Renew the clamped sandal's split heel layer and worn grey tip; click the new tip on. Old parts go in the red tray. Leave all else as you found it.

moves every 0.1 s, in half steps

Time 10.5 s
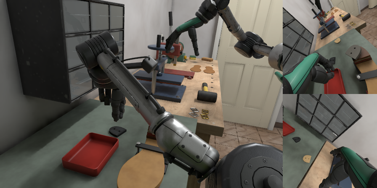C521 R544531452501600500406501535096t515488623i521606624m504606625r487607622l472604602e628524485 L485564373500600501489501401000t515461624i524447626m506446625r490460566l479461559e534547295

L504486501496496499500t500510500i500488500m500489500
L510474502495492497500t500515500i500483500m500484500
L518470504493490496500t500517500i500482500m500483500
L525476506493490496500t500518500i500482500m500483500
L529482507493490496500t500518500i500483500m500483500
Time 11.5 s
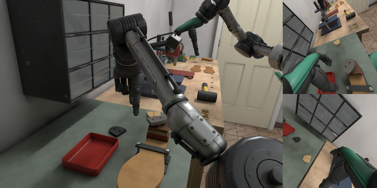C521 R544531452501600500406501535096t515488623i521606624m504606625r487607622l472604602e628524485 L498556376507599490506490401075t515498625i524408626m506409626r490460566l479461559e533544294

L535502508493490496500
L536504506493488494500
L536506506493490494500
L533508508495490495500
L529510507495490497500
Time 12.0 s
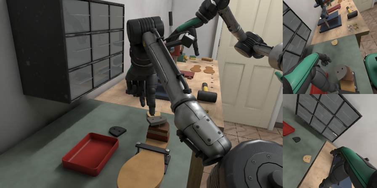C521 R544531452501600500406501535096t515488623i521606624m504606625r487607622l472604602e628524485 L508558378513598485515483403075t515498625i524408626m506408626r490460566l479461559e534545294

L525514506495490497500
L518512504495494497500
L510510502497496497500
hold
hold
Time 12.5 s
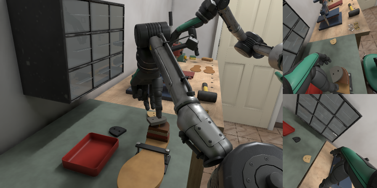C521 R544531452501600500406501535096t515488623i521606624m504606625r487607622l472604602e628524485 L511561378515597483519480404075t515498625i524408626m506408626r490460566l479461559e534546294

hold
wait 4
L503512497
L506526493502502500500t500498500m500503500
L506532491t500496500i500502500m500505500
L504528493t500496500
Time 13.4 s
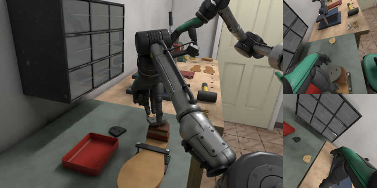C521 R544531452501600500406501535096t515488623i521606624m504606625r487607622l472604602e628524485 L512565377515597483518481404071t515496625i524409626m506411626r490460566l479461559e535548291

L503516497500502500500t500496500i500502500m500505500
L502506498t500496500i500502500m500505500
L502500500t500496500m500505500
Lt500496500i500502500m500505500
Lt500496500i500502500m500505500
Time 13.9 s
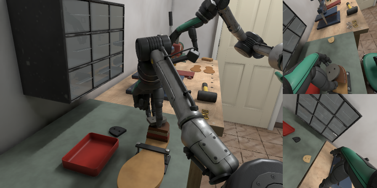C521 R544531452501600500406501535096t515488623i521606624m504606625r487607622l472604602e628524485 L512567377515597483517481403060t515490625i524412626m506419626r490460566l479461559e536549291

Lt500496500i500502500m500505500
Lt500496500i500503500m500506500
Lt500501500m500501500
Li500502500
Li500503499
hold
